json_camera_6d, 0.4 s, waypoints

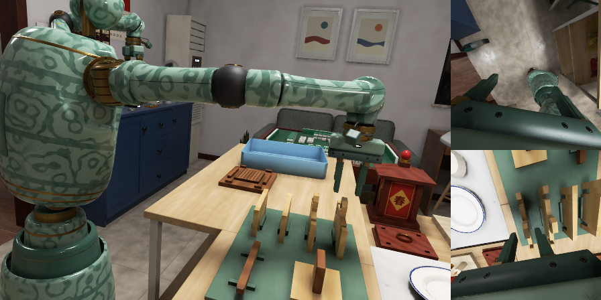R 283 89 742, -9 97 23, -96 -15 25, 36. L -413 -341 1432, -9 96 25, 64 24 -73, 110. Base. Camera 392, 9 -96 -25
{"right": {"position": [0.283, 0.089, 0.742], "rotation": [-0.276, 0.202, -0.940, -0.957, -0.151, 0.248], "gripper": 0.036}, "left": {"position": [-0.413, -0.341, 1.432], "rotation": [0.764, -0.096, 0.638, 0.639, 0.245, -0.729], "gripper": 0.110}, "base": [0.000, 0.000, 0.000]}

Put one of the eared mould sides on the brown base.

{"right": {"position": [0.281, 0.140, 0.762], "rotation": [-0.277, 0.218, -0.936, -0.957, -0.150, 0.248], "gripper": 0.036}, "left": {"position": [-0.413, -0.341, 1.432], "rotation": [0.764, -0.097, 0.637, 0.639, 0.245, -0.729], "gripper": 0.110}, "base": [0.000, 0.000, 0.000]}
